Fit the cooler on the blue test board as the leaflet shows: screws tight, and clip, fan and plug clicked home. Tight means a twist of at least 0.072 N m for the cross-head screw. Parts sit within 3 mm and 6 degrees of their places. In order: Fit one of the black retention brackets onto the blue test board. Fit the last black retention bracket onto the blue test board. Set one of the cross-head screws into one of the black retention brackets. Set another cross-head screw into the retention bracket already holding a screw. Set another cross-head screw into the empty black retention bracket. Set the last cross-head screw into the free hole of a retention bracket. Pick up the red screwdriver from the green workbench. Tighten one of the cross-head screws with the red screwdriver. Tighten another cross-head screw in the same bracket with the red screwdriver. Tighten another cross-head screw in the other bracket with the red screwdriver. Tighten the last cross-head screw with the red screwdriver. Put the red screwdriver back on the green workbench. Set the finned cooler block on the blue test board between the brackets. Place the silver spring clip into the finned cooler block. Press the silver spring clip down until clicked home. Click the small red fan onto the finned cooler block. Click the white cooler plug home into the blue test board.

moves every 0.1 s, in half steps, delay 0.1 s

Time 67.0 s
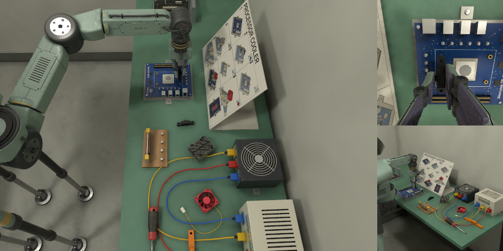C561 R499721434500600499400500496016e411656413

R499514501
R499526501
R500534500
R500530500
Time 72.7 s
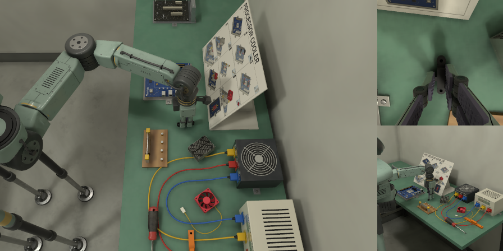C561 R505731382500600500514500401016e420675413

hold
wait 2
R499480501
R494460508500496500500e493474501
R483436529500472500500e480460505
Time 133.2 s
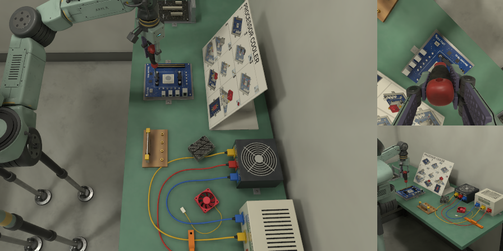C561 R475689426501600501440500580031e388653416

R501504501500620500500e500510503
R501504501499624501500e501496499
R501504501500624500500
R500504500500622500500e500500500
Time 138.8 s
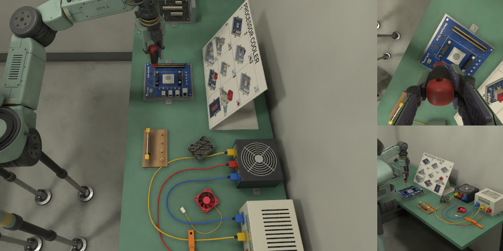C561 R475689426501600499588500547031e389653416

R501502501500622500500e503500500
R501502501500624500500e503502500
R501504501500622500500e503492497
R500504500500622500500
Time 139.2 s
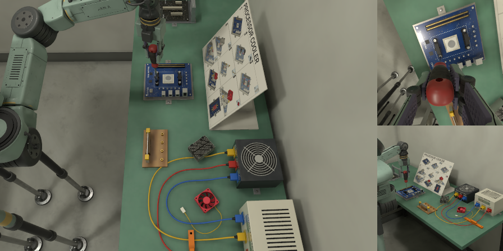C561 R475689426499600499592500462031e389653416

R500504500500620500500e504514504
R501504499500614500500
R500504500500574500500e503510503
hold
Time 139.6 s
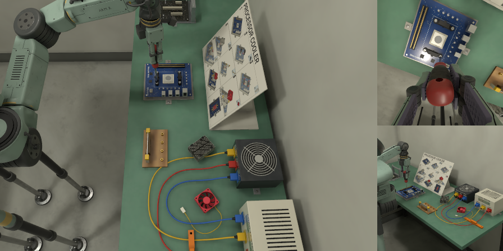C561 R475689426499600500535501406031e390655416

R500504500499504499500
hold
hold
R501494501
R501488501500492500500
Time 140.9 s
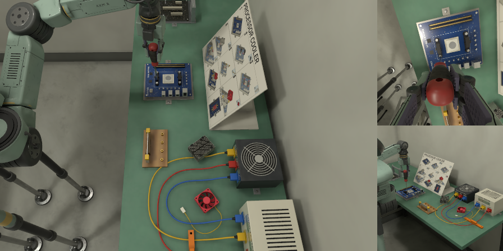C561 R475687426499600499600500494031e389647414

R500500500500378500500e493496498
R499500499500378500500
R500500500500376500500e496504501
R500498500500376500500
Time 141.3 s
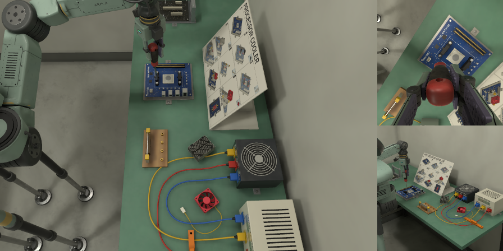C561 R475687426501600499570500572031e387645413

R500500500500376500500e499504501
R500500500500380500500
R500500500499378499500e497500500
R500500500500378500500e500502500
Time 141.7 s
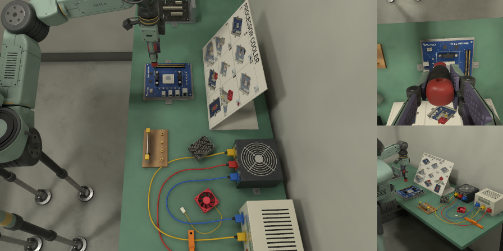C561 R475687426501600500490500599031e387645413

R500500500500378500500
R500500500500380500500e503504503
R500498500500376500500
R500500500500378500500e504506502
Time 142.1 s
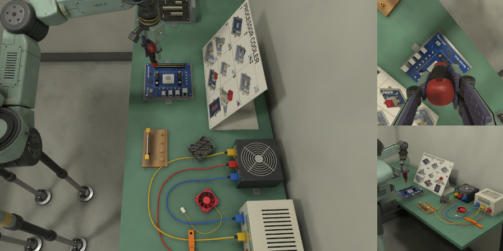C561 R475687426501600501417500556031e387645413

R501500499500378500500
R501502499499388499500
R500506500500426500500
R499514501500480500500
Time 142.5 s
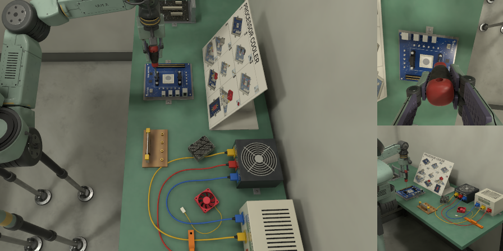C561 R475688426500600501403500474031e388645412

R500512500500542500500
R500504500500592500500e498522510
R500502500500618500500e498518507
R500502500500622500500e497514506
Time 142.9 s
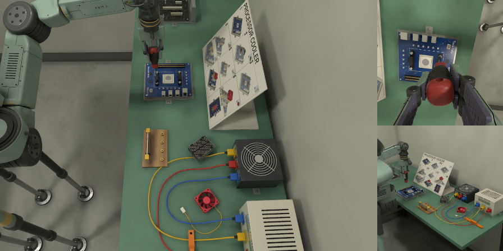C561 R475689426500600501400500494031e388647413

R500502500500624500500
R500502500500624500500e502524509
R500502500500622500500
R499502501499622499500e501522507
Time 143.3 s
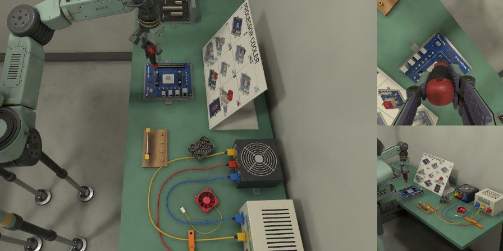C561 R475689426501600501431500572031e388651415

R500502500500620500500e497500500
R500502500500622500500e500500500
R500502500500620500500e501506501
R501504501500622500500e499496499
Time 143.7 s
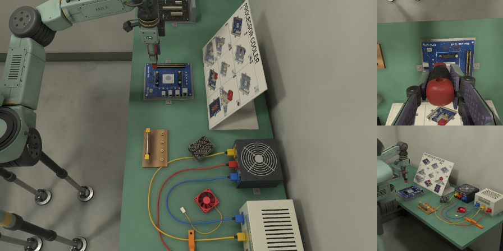C561 R475689426501600500511500599031e388653416

R501502501500620500500e501496499
R500502500500620500500e504504502
R500502500500622500500e503500500
R500502500500622500500e503500500
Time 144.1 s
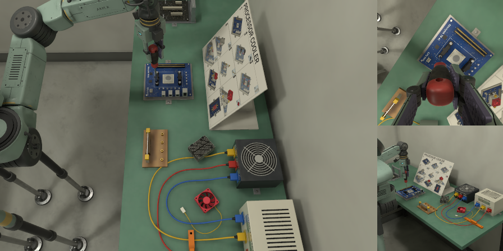C561 R475689426500600499583500556031e389653416

R500502500500622500500e504506502
R500502500500622500500e501496499
R500502500500622500500e503500500
R500502500500622500500e503510503
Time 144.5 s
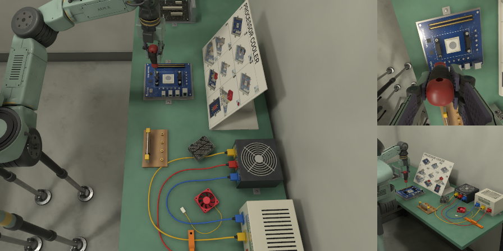C561 R475689426499600499596500473031e389653415

R501502501500622500500e507516505
R501502501499614501500
R500494500500576500500
R500488500500522500500
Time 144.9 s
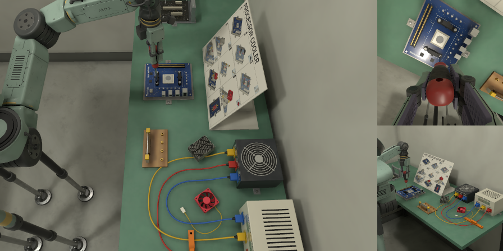C561 R475689426499600500543500410031e390655416

R500486500500460500500e497480494
R500492500500414500500e497478494
R500498500500392500500e492478494
R500500500500388500500
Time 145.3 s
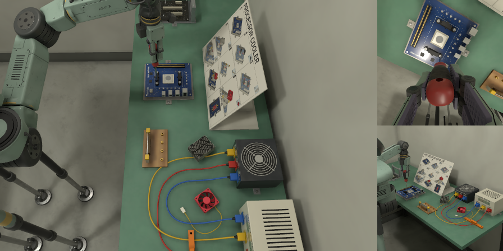C561 R475687426499600500558500418031e391653416

R500500500500388500500e490478492
R500500500500390500500
R500498500500388500500e489476491
R500498500500388500500
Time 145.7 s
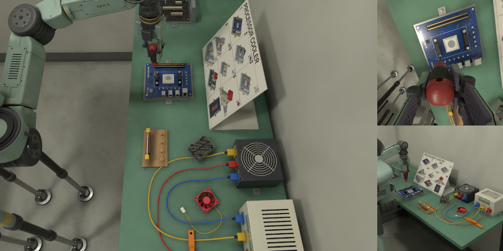C561 R475688426499600499599500484031e389649414

R500498500500388500500
R499500499500390500500
R500500500500388500500
R500500500500388500500e497500500
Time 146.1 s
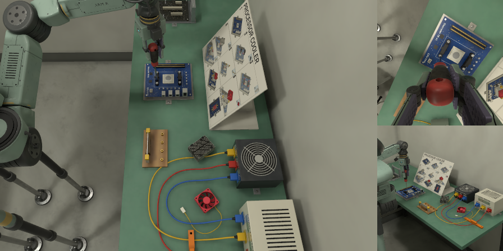C561 R475687426501600499580500560031e388646413

R500500500500388500500
R500500500500390500500e497506503
R500500500500388500500
R500502500500394500500
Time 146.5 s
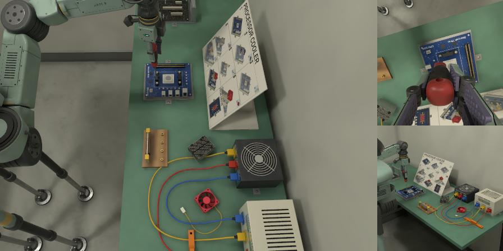C561 R475687426501600500513500599031e387645413

R500508500500430500500
R500514500500474500500
R500510500500510500500
R500504500500528500500e499506501
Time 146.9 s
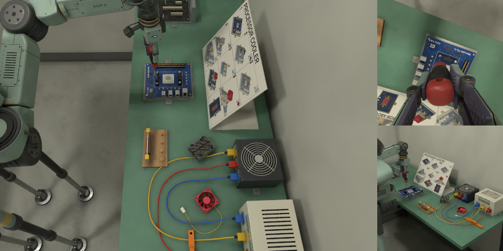C561 R475689426501600500463500593031e387645413

R500502500500522500500
R500502500500510500500
hold
hold
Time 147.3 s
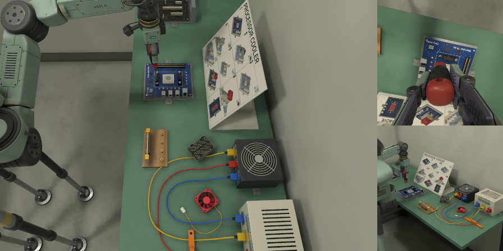C561 R475689426501600500476500597031e387646413

R500502500500522500500
R500502500500546500500
R500502500500558500500e503514506
R500502500500558500500
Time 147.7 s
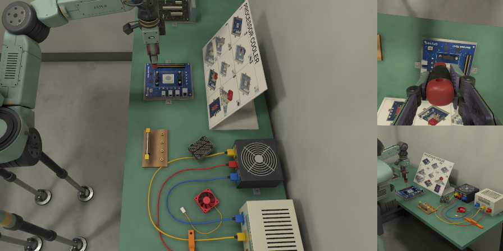C561 R475689426501600500491500600031e387647414

R500502500500558500500
R500502500500558500500e504512504
R501502501500556500500
R500502500500556500500
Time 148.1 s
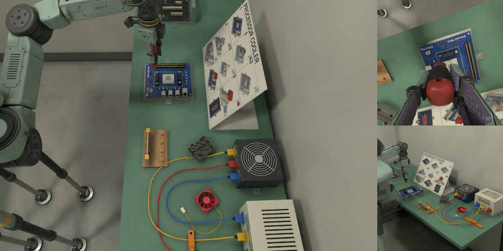C561 R475689426501600499531500595031e387650415

R500500500500490500500e499496499
hold
hold
hold
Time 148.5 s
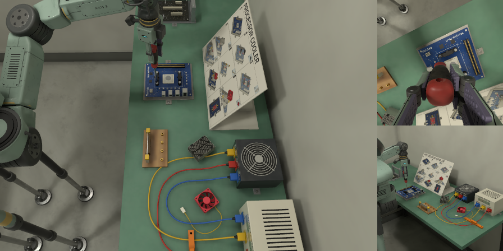C561 R475689426501600499537500593031e387650415

hold
R500502500500522500500
R500502500500542500500
R500504500500534500500
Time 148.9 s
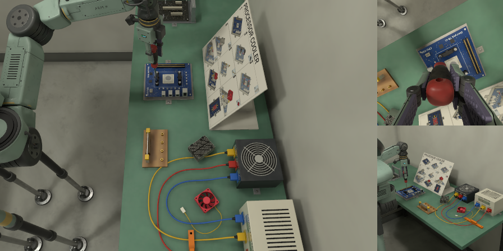C561 R475689426501600499545500589031e387651415

hold
hold
R501490501500492500500
R501480504500476500500e502480493
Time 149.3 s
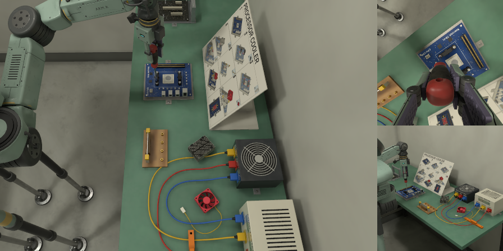C561 R475689426501600499554500584031e388652415

R500476508500440500500e502470490
R499482511500406500500e498470489
R499488514500386500500e498470489
R501490516500382500500e499484493
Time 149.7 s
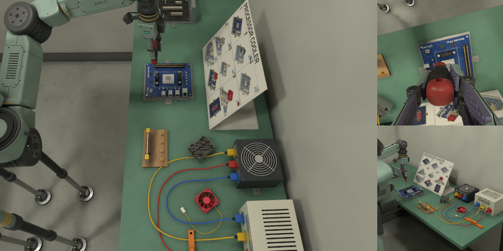C561 R475685428501600500508500600031e388647414

R499490514500380500500e503494497
R499492514500384500500e504498499
R499492514500384500500e507506502
R501494516500384500500e506500500
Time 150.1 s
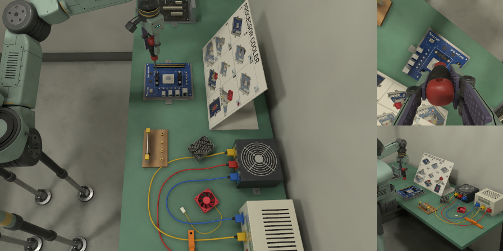C561 R475684431501600501431500572031e388645413

R501498516500382500500e506502500
R499500514500384500500e507504502
R499502514501382499500e506500500
R501502516501384499500
